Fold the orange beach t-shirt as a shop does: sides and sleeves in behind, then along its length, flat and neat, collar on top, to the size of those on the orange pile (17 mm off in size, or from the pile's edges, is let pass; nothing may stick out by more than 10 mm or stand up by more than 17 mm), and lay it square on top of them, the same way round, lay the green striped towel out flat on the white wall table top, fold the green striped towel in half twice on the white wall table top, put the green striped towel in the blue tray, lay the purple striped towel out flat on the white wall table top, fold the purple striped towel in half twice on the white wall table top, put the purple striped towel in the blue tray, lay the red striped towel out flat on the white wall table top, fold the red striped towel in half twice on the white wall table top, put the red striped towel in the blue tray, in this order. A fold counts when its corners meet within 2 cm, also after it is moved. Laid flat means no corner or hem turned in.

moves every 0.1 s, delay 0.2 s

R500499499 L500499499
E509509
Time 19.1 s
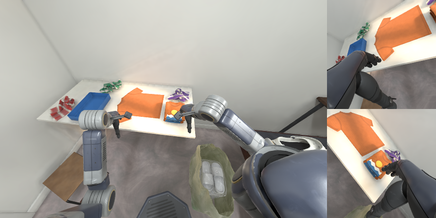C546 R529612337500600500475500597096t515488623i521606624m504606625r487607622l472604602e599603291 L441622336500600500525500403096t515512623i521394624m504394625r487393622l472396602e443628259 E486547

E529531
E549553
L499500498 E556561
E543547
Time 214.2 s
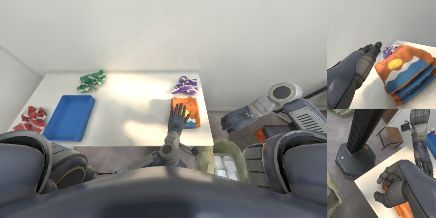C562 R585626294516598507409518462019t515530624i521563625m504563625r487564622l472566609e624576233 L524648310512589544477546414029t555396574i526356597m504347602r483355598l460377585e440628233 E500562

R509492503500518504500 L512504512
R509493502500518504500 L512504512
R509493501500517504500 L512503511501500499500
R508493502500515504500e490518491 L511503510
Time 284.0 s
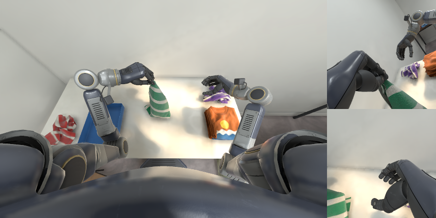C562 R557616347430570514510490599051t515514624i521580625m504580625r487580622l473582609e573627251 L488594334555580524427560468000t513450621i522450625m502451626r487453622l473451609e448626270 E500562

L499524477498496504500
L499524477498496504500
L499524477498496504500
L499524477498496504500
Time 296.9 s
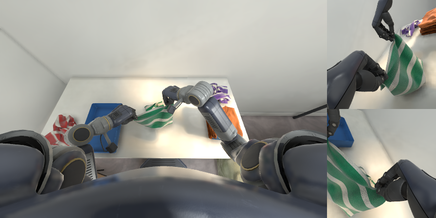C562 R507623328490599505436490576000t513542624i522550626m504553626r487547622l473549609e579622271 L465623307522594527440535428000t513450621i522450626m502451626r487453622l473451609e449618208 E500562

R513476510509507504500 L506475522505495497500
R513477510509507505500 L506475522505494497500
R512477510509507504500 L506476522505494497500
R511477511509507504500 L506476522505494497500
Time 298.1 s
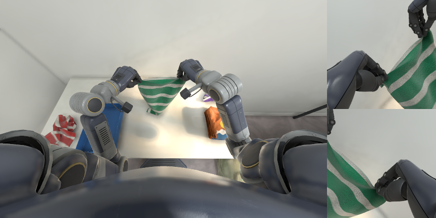C562 R521593347480587545464451580000t513542624i522550626m504553626r487547622l473549609e582620272 L473593340524582552464557426000t513450621i522450625m502452626r487453622l473451609e450630251 E500562

R507480517508505503500 L506479525505494498500
R506481518508504502500 L505480525505495498500
R506482519508504502500 L504481526505496498500
R505483520507504502500 L503483527505496499500
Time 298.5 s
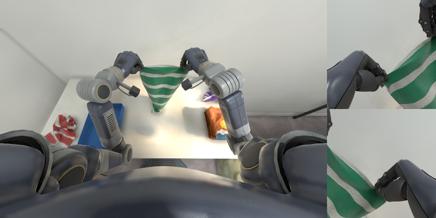C562 R524584355479580557473440575000t513542624i522550626m504553626r487547622l473549609e583618275 L475584351522578559472563427000t513450621i522450625m502452626r487453622l473451609e454628264 E500562

R503484521505503502500 L501484527504496499500
R502486522505503502500e504490516 L500485527504497499500
R501488524504502501500e504489516 L500487528504498499500
R501488526504502501500e501489516 L499488529503498499500
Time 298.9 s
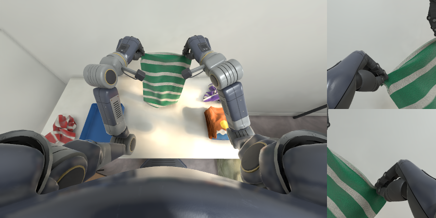C562 R526576365480574564479433571000t513542624i522550626m504553626r487547622l473549609e583615281 L477576364520574565478568430000t513450621i522450625m502452626r487453622l473451609e457624275 E500562

R501488527504502501500e500489516 L499489530503498499500
R501490528503502501500 L499490530503498499500
R501491528503501501500 L499491528503498499500
R500492525502501500500 L499493525503499499500
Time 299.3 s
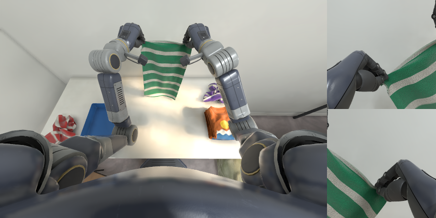C562 R527571377481570569482429568000t513542624i522550626m504553626r487547622l473549609e585610288 L477571378520571568480571432000t513450621i522450625m502452626r487453622l473451609e459620283 E500562

R501495519501501500500 L499495519
R500496513 L499496513
R500498506 L499497506
R500499501
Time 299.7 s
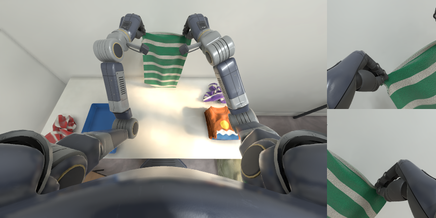C562 R527569388481569570483427566000t513542624i522550626m504553626r487547622l473549609e584605294 L477569388520569570482573434000t513450621i522450625m502452626r487453622l473451609e460616289 E500562

hold
R500499498
hold
hold
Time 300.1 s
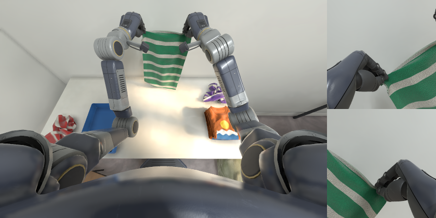C562 R527568389481568570483427566000t513542624i522550626m504553626r487547622l473549609e584605295 L477568389520568570482573434000t513450621i522450625m502452626r487453622l473451609e460615291 E500562

hold
hold
hold
hold
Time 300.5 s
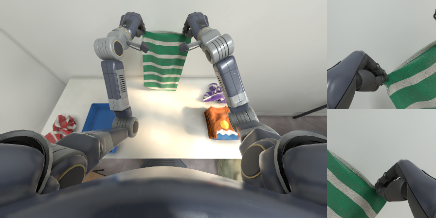C562 R527568389481568570483427566000t513542624i522550626m504553626r487547622l473549609e584605295 L477568389520568570482573434000t513450621i522450625m502452626r487453622l473451609e460615291 E500562

hold
hold
hold
hold
